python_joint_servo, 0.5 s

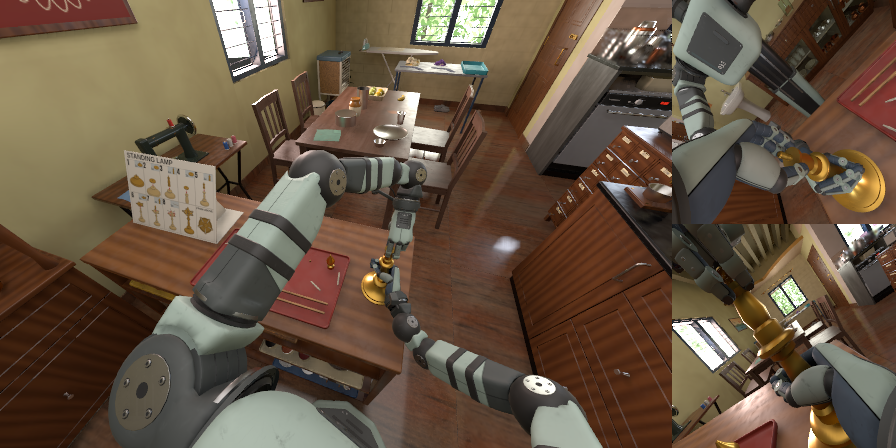R joints 62 5 54 72 -52 26 -19, 523 161 955, 17 98 -2, 98 -17 2, 0, tips 12 40 102, 17 43 106, 4 37 103, -10 38 102. L joints 114 4 18 56 -28 -93 -122, 516 118 1063, 1 0 -100, 94 35 1, 20, tips 20 -22 104, 21 -57 106, 3 -52 104, -9 -36 47. Torso joints 814. Base. Head 33 46. Camera 123 44 1548, 58 37 -72, 54 -84 0
right.servo_j([1.087, 0.086, 0.937, 1.250, -0.906, 0.448, -0.329])
right.gripper.move(0.000)
right.move_thumb(0.012, 0.040, 0.102)
right.move_index(0.017, 0.043, 0.106)
right.move_middle(0.004, 0.037, 0.103)
right.move_ring(-0.010, 0.038, 0.102)
left.servo_j([1.997, 0.078, 0.323, 0.977, -0.489, -1.621, -2.122])
left.gripper.move(0.020)
left.move_thumb(0.020, -0.022, 0.104)
left.move_index(0.021, -0.057, 0.106)
left.move_middle(0.003, -0.052, 0.104)
left.move_ring(-0.009, -0.036, 0.047)
torso.move(0.814)
base.move(0.000, 0.000, 0.000)
head.move(0.570, 0.803)

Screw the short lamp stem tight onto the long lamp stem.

right.servo_j([1.088, 0.087, 0.937, 1.246, -0.904, 0.442, -0.323])
right.move_thumb(0.015, 0.053, 0.095)
right.move_index(0.016, 0.029, 0.099)
right.move_middle(0.004, 0.035, 0.102)
left.servo_j([1.993, 0.077, 0.323, 0.973, -0.489, -1.626, -2.125])
left.gripper.move(0.036)
left.move_thumb(0.015, -0.013, 0.104)
left.move_index(0.021, -0.065, 0.106)
left.move_middle(0.004, -0.064, 0.105)
left.move_ring(-0.009, -0.035, 0.050)
